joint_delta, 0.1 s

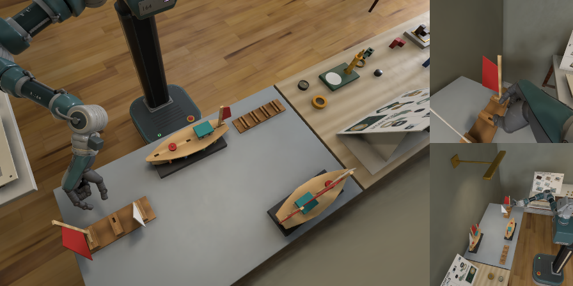R joints 69 75 -78 106 31 -75 136, 584 -438 136, 59 6 -81, 13 -99 3, 14, tips 15 27 124, 15 67 125, 7 44 74, -10 40 66, -21 39 60. Torso joints 636. Base. Camera 874 -294 825, -34 29 -89, 55 83 6

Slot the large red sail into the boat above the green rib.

R500493489436497484528499t500500500i500500500m500500500r500500499l500500500 T498 B500500500
